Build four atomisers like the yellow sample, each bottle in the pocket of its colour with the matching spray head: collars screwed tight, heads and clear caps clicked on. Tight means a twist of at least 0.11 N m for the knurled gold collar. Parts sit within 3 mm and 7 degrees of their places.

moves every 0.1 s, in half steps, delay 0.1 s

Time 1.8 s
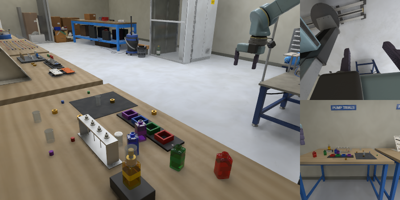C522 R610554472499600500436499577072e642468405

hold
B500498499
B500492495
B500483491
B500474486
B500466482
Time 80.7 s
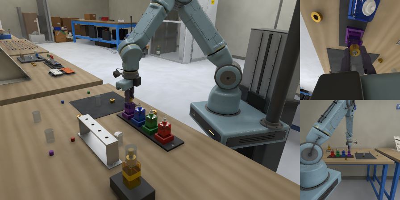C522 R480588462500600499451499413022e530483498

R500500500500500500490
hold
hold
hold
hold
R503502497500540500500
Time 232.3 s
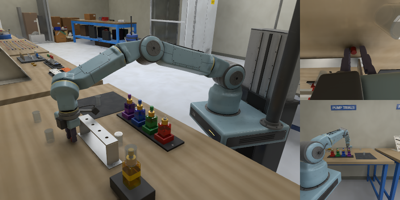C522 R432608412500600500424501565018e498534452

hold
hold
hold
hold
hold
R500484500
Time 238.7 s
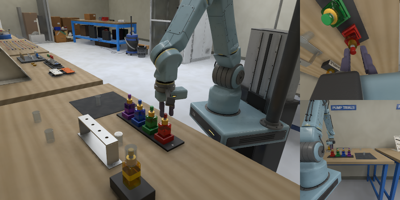C522 R512583415500600500594500533024e555474454

R498488499
R491476501
R470472506500498500500
R447480513502496501500
R421490519506492502500e460516505
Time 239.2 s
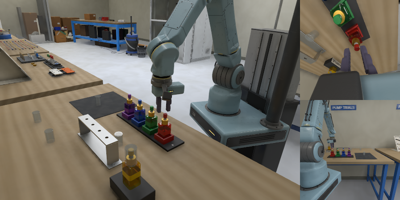C522 R508579415500600500594500534024e555473455

R405496523508486503500
R395500526508480503500
R395504526509476505516
R395506526513472507500
R393508526514468509500
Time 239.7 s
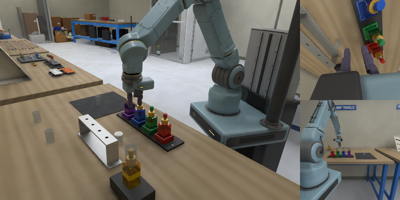C522 R481578422496600507587500550030e542480455

R393508526513462511500
R393508526514456514500
R391510525515452518500
R392512523516448521500
R390512522515442524500
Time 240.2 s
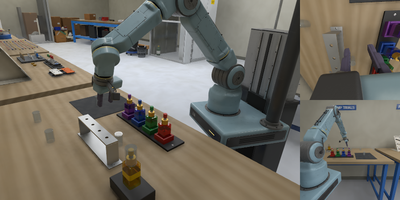C522 R452581429479596516560500580040e528490453

R389512520511442527500
R391512520508442526500
R393512519506446525500
R391512519502450524500
R395514515501454522500
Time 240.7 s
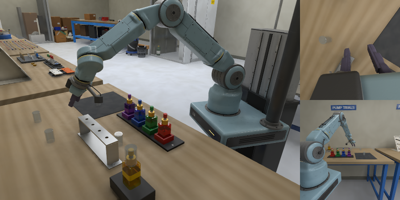C522 R422584435451587506512500599040e515500458

R394518517499460521500
R395518515496464518500
R399520515495470515500
R403522516495474513500
R417522513496480511500
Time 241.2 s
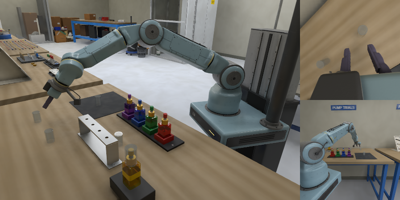C522 R394589441440578486478500598040e499520473

R436522511497484509500
R462520506497490508500
R480516501499494504500
R492506499
R496502499
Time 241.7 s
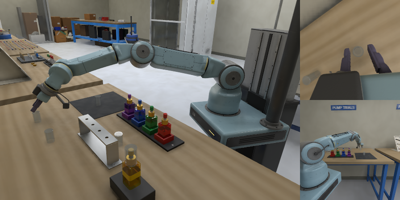C522 R381594443437575478467500594040e491542476

hold
hold
hold
hold
R502510501
R503522503
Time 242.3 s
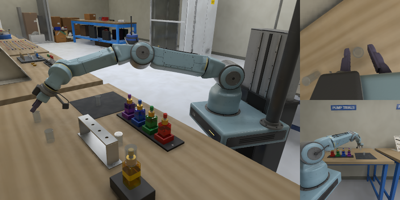C522 R381594443437575478467500594040e491543476

R501532503
R499534502
R499524502
R499514502
hold
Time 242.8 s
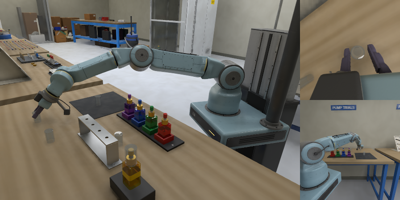C522 R381601444437575478467500594040e490546476

hold
R500500500497500501481
R500500500
R500500500500500500500
hold
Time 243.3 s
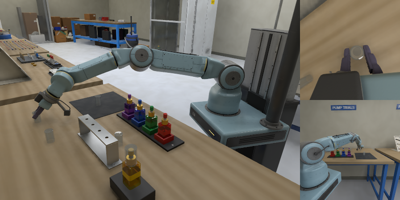C522 R381602444437574478467501594029e490546477

hold
hold
R500500500500500500490
hold
hold
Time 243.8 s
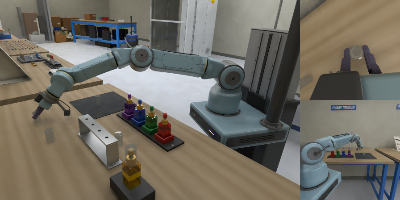C522 R381602444437574478467500594028e490546477

hold
hold
R502486501
R508474501
R527466503500498500500
R545464505500496500500e520416539
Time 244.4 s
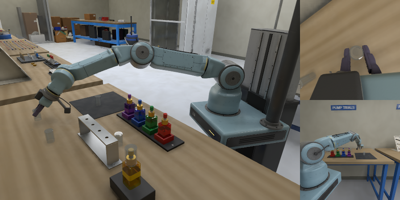C522 R383599444437574478467500594028e491543477

R560462511500494500500
R573464509500490500500
R584466509501488498500
R593464512501484498500
R600464512501480498500
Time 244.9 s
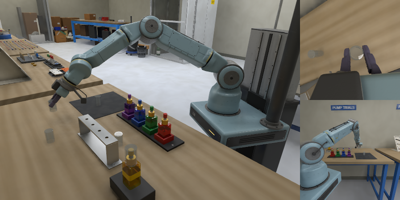C522 R402589446439574473460500592028e499518488

R604464512500474500500
R607466511498470499500
R607466511498466499500
R607468511501462498500
R609470511501462498500
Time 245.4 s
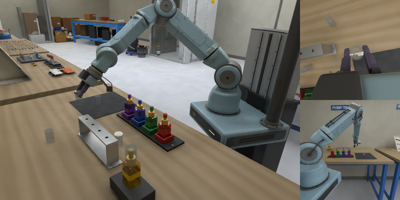C522 R430579449447574458438500578028e514500506

R609472511498464499500
R609474511498466499500
R610474514500468500500
R607478515500474500500e559500574
R602482513498478499500e556500564
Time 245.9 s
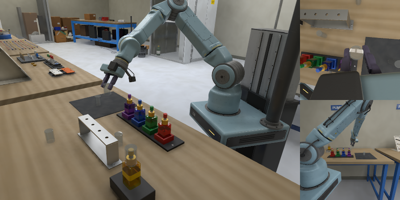C522 R461572453462574445417499556028e530495529

R589488513498482499500e550500550
R573496509500486500500
R549504505501490498500
R525508502499494497500
R508508501498496499500
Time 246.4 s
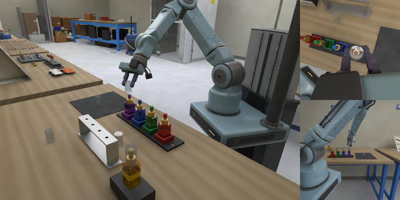C522 R480571455470575440410500544028e542494540

R502504501
hold
hold
R499508502
R499518504
R499528504
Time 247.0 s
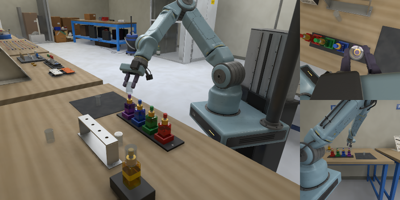C522 R481572455471574439410500543028e541495541

R500532500
R500530500
R500526500
R500524500
R500522500
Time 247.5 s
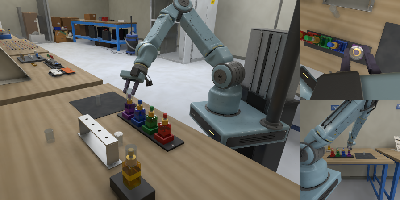C522 R481580456471574439410500543028e538497540

R498520499
R500514500
R500512500
R500516500
hold
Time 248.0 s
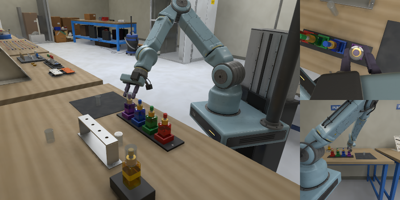C522 R481584456470574439410499543028e536497538

hold
R500508500
R500502500
R500496500
R500492500
hold
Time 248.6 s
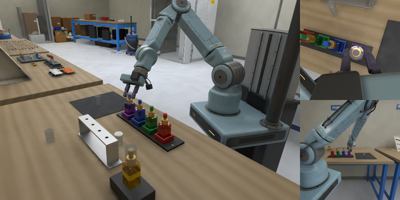C522 R481583456471574439410500543028e536498539

hold
hold
R500502500
R501506498500500500512
R501506498
hold
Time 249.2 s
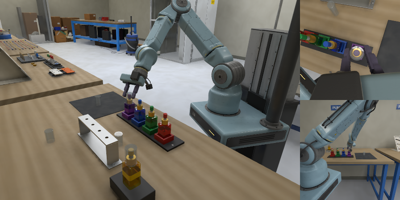C522 R481584456471574440410500543036e536497539

hold
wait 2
R502486501
R502472501
R494462504503502499500
R481462512505504498500
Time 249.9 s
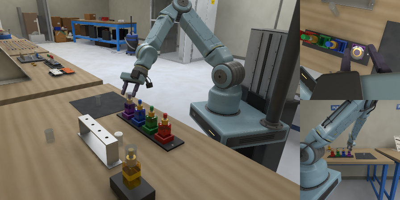C522 R481581456471574440410500544040e538497539

R458472529510506495500
R436482547516510491500
R423496555522516487500
R422506559527518484500
R419514560529520483500
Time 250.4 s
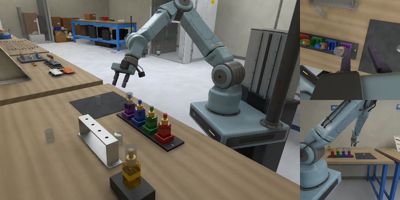C522 R468574465472583451414501551040e537496538

R421520561528520482500e452510457
R424526558526520482500e444522461
R427534557526520482500e438530459
R433546550526518480500
R446552544524518479500
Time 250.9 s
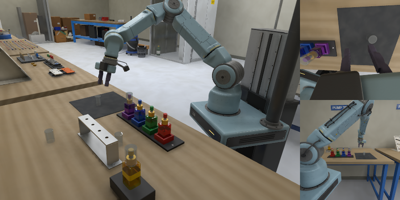C522 R447580481482596478425501566040e524500527

R463552533524518479500
R480548520522516480500
R490538509515512486500
R496524505509508493500
R499512502506504496500
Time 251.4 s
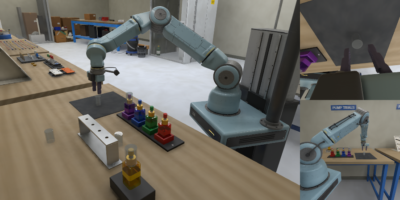C522 R439593489498600498436501576040e510510515

R500504500
R500500500500500500500
hold
R500502500
R500512500
